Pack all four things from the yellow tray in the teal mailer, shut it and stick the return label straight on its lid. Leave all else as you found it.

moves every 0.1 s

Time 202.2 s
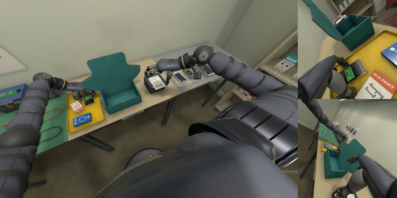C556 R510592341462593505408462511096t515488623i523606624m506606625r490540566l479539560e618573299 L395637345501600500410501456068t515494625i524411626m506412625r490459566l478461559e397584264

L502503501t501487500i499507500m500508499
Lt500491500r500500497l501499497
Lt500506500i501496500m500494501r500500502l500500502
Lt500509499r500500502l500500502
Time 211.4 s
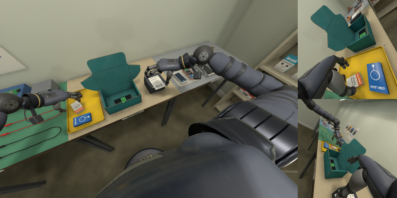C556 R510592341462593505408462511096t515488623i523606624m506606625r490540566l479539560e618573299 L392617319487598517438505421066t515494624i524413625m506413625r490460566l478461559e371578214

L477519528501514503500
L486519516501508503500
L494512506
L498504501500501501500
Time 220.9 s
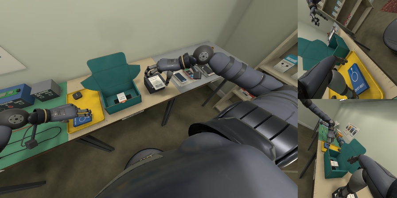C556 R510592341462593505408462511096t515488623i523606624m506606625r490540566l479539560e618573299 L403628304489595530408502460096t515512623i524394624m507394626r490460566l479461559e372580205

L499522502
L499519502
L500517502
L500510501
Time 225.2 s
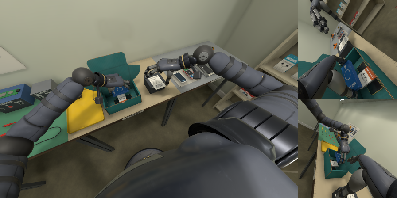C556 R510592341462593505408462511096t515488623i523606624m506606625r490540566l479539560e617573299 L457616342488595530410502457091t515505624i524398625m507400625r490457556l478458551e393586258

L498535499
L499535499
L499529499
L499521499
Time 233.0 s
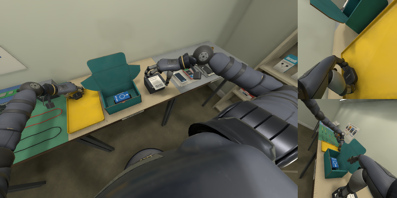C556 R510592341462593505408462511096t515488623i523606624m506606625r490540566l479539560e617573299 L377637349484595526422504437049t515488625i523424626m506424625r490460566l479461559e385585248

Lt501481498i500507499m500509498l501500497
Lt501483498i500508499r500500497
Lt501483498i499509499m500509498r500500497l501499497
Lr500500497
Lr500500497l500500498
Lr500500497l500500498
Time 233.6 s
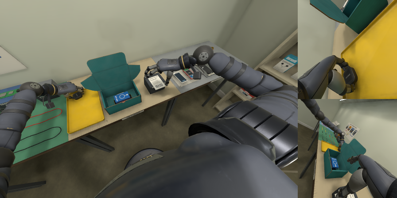C556 R510592341462593505408462511096t515488623i523606624m506606625r490540566l479539560e617573299 L377637349484595526422504437047t514487625i523424626m506424625r490460560l479460555e385585248

L499499499
L500487499r500499497l500499498
L502474497
L512466487
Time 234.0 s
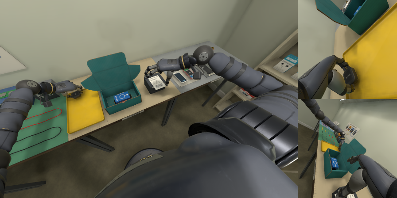C556 R510592341463593505408462512096t515488623i523606624m506606625r490540566l479539560e618573299 L378633348484595526422504437047t514487625i523425626m506425625r490459558l479460552e383583247

L523468473r499499499l500499499
L531474463e479495458
L534480459
L537484457r500498499l500499499
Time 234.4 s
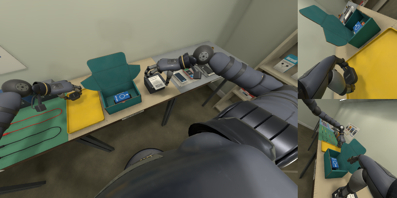C556 R510592341462593505408462511096t515488623i523606624m506606625r490540566l479539560e618573299 L390620334483595526423504437047t515487625i523425626m506425625r490458556l478459551e375581231

L539483458
L542484462
L546485469
L551488483
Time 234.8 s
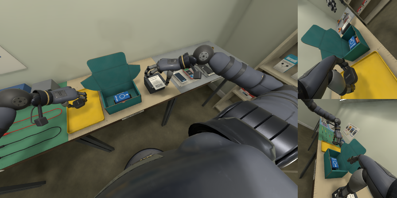C556 R510592341462593505408462511096t515488623i523606624m506606625r490540566l479539560e618573300 L408613318484595526423504437047t515487625i523425626m506425625r490457556l478458551e372579218

L555491498
L556495513
L554498522
L552499528
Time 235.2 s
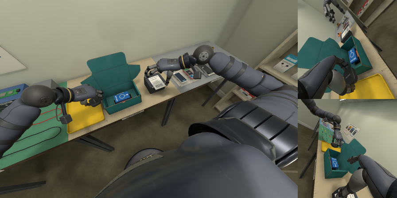C556 R510592341463593505408462511096t515488623i523606624m506606625r490540566l479539560e618573299 L431611322484595525422504437047t515487625i523425626m506425625r490457556l478458550e376584232

L549499532
L546501534
L541502535
L532502530
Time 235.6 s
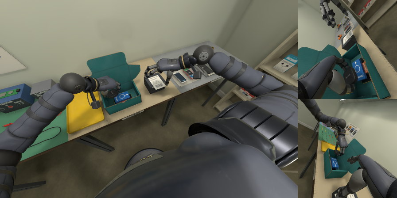C556 R510592341463593505408462511096t515488623i523606624m506606625r490540566l479539560e618573299 L451611336484596525422504437047t515487625i523425626m506425625r490457556l478458550e389587253

L522502522t502482497
L511501511
hold
hold
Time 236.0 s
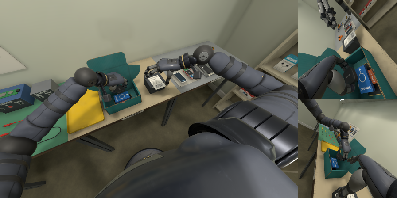C556 R510592341462593505408462511096t515488623i523606624m506606625r490540566l479539560e618573299 L457612342484595525422504437047t515487624i523425626m506425625r490457556l478458550e394587259

hold
L499512500e499503496
L499523500e500507494
L499528499
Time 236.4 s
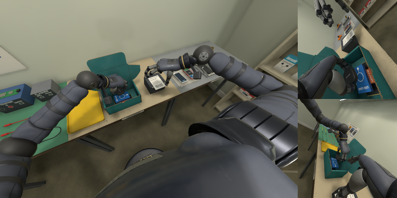C556 R510592341462593505408462511096t515488623i523606624m506606625r490540566l479539560e617573299 L457617342484595525422504437047t515487624i523425626m506425625r490457556l478458550e394589258

L500527499
L500524499
L500517500
L500509500
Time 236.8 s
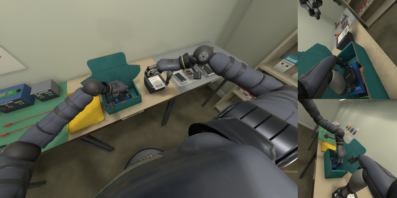C556 R510592341462593505408462512096t515488623i523606624m506606625r490540566l479539560e618573299 L457627342484595525422504437047t515487624i523425626m506425625r490457556l478458550e395593255

hold
hold
R492496504502506503500 L499500499t500487499i500506499m499507499
R484492508504512505500 Lt500496500i500502500m500502500
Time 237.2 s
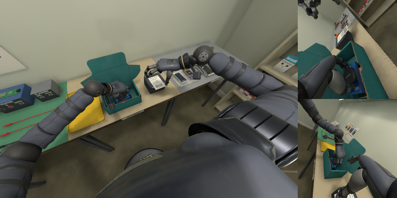C556 R509592342461592507409461514096t515488623i523606624m506606625r490540566l479539560e618572299 L457627342484595526422504437047t515487624i523424626m506424625r490457556l478458550e395593255

R479490509506516507500 L499499499t500501500i500499500m500499500
R477489510506518508500e496499509 L499496498t500502500i500498500m500498500
R476488510507518509500e484531509 L500483496t500503500i500497500m500497500
R475487511507518510500 L501470493501498500500t500504500i500496500m500496500
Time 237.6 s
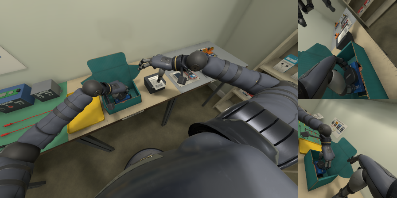C556 R499587346456586525420449532096t515488623i523606624m506606625r490540566l479539560e615574303 L457624341484595525422504437052t515489625i523422626m506422626r490457556l478458550e394592255

R474488512507519510500 L497466486502493497500t500510500i500487500m500487500r500502504l500502504
R473488513508520509500 L491472478502487494500t500517500i500481500m500480500l501503504
R473487512508521509500 L484483473503482491500t500519498i500479499m500476499r500502507l500501504
R473487512507520509500 L481493472504479489500t500513498r500500504l500500502
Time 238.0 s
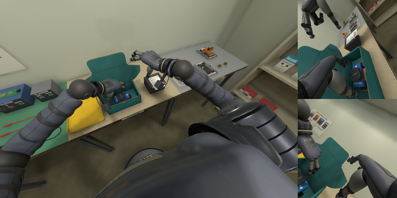C556 R488582352454576546439435546096t515488623i523606624m506606625r490540566l479539560e592603306 L453613333487596527435512425089t515506625i523402626m506402626r490459560l478460554e389592248

R474489513507519508500 L479498471504478489500i500493498r500500504l500500502
R474491515507519508500 L480500471504477489500i500497499r500500502
R474494517506517507500 L480503471504477489500r500500502l501500502
R474497518506515506500 L479506470503478489500r500500502
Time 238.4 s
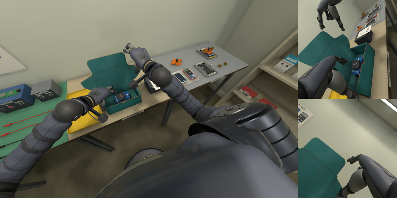C556 R476577359460566564462425553096t515488623i523606624m506606625r490540566l479539560e564618305 L445613320494595530467526409096t515512623i524395624m506394625r490459564l478460557e386600230

R476500519505513505500e457512493 L480510471503481490500l500500502
R478502519504511505500e465507495 L482514474503483492500r500501501
R482504518503508504500 L485515478503486494500
R486505515503505502500 L488513482502489495500l501500501
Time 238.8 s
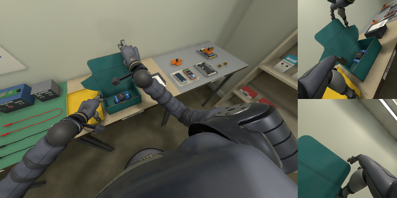C556 R467578368467559574476419554096t515488623i523606624m506606625r490540566l479539560e548622303 L437618309499594534495533406096t515512623i524394624m506394625r490460566l478460558e386604211

R493503509 L493507490501493497500
L498502497
R501500501 L501500500
hold
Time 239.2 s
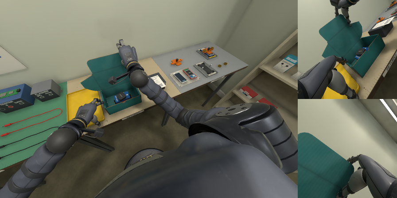C556 R465578370468558575477418553096t515488623i523606624m506606625r490540566l479539560e546622302 L435619306499594534502534406096t515512623i524394624m506394625r490460566l479460559e387605206

hold
hold
R499506502500501501500 L499505500
R498511504 L499510501
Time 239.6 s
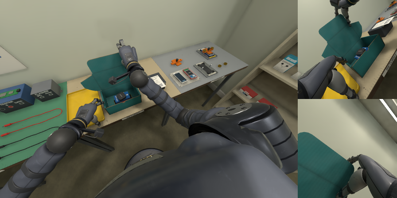C556 R465579371468558575478418553096t515488623i523606624m506606625r490540566l479539560e546622302 L435620306499594534502534406096t515512623i524394624m506394625r490460566l479460559e387605206

R499512503 L500511500
R500509500502500501500 L500508500
R502506497507500503500 L500504500
R503503494512500505500 L500502500
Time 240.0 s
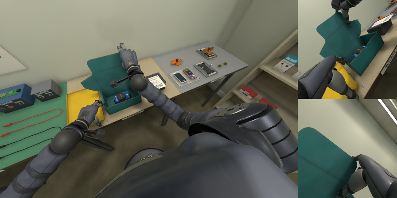C556 R465583371467553578480415549096t515488623i523607624m506606625r490540566l479539560e548624298 L435623307499594535501535406096t515512623i524394624m506394625r490460566l479460559e387606205

R504504493514500505500i501499500
R504505494515500505500e509510475
R504506494515500506500e511507480
R503507494514500506500i500498501e512504487
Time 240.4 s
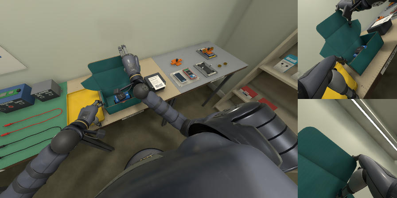C556 R467582368464534587488406531096t516487623i524607623m506606625r490540566l479539560e552628289 L435624307499594535501535406096t515512623i523393624m506394625r490460566l479460559e387606205

R501506497509500503500e508502493
R499505501504500501500t499502501e503501497 Li501502501
R498505503502500500500i500495502
Ri500494502
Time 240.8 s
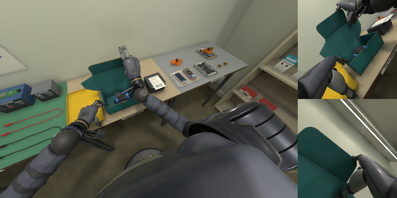C556 R467582367462526589491403524096t515487623i524609623m506606625r490540566l479539560e554628287 L435624307499594535501535406096t515512623i524393624m506394625r490460566l479460559e387606205

Ri500493502 Li500503500
Ri500493502
Ri501494502 Li500503500
Ri500492503 Li500504501
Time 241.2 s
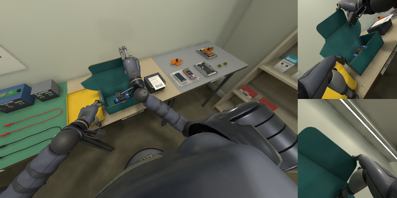C556 R467582367462526589491403524096t515487623i523606624m506606625r490540566l479539560e554628287 L435624307499594535502535406096t515512623i524394623m506394625r490460566l479460559e387606205

Ri500490503 Li500506502
Li500508503
Rt500502501i500491502 Li499510503
Ri500492502 Li499511503
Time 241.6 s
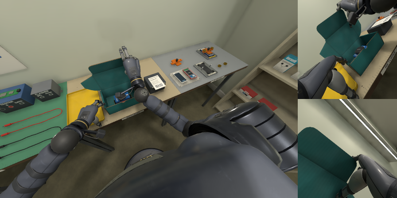C556 R467582367462525589491403524096t515487623i523600625m506606625r490540566l479539560e554628287 L435623307499594535502535406096t515512623i524396624m506394625r490460566l479460559e387606205

Ri500491503 Li499512503
R499506502i500490503 Li500513503
R501509497502501500500i500492502
R503514492504501500500t500499500
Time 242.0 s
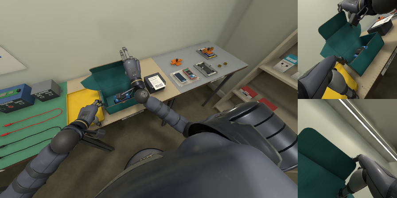C556 R468583365463524590492403523096t515489623i523594628m506606625r490540566l479539560e555629286 L435623307499594535501535406096t515512623i524398625m506394625r490460566l479460559e387606205

R505518489i501498500
R505520489502500500500i501504499
R505523490i501508498
R504525491i501510497
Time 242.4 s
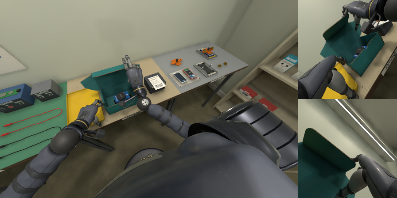C556 R470592360463522590492402520096t515488623i524596627m506606625r490540566l479539560e560630280 L435623307499593536502536407096t515512623i524399625m506394625r490460566l479460559e387606205

R502526494i501510497 Li499510502
R500525498i500510497
R499519500i500509497
Ri500507497 L499502499
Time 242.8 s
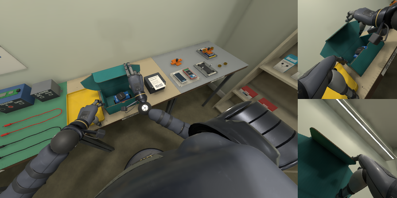C556 R471600359463522590492402520096t515488623i524606624m506606625r490540566l479539560e563629278 L435623307499593535501535407096t515512623i523399625m506394625r490460566l479460559e387606204

R499490501i500504498 L495491498499500499500
R499471502 L491479498500498497500e489487501
R498459505 L488475502504494491500i500501501
R498458507499500501500 L486479505508489484500i501490498
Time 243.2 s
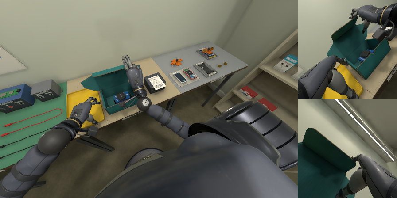C556 R471590360463522590492402520096t515488623i523606624m506606625r490540566l479539560e560630278 L432616307504593537508537407096t515512623i523407627m506394625r490460566l479460559e385602204

R511470511494499508500e494500509 L486486508511487480500i501488497
R527486513488497515500i500501500 L486491509512486480500i501491497
R534495514484496519500 L488493509511485479500
R533498514483496521500 L489493510511485479500
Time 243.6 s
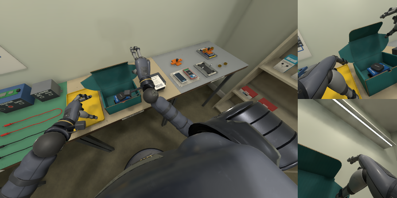C556 R479582365455528585508407535096t515488623i523606624m506606625r490540566l479539560e561629280 L427611311521581554538544419096t515512623i524398626m506394625r490460566l479460559e390607196

R527501513483497522500 L488493510512485479500
R521504511482497521500e508499498 L487494509512484479500
R515507509482496521500i500499500e505499499 L488494509512484479500
R511510508482496521500e501500497 L489494510511485480500
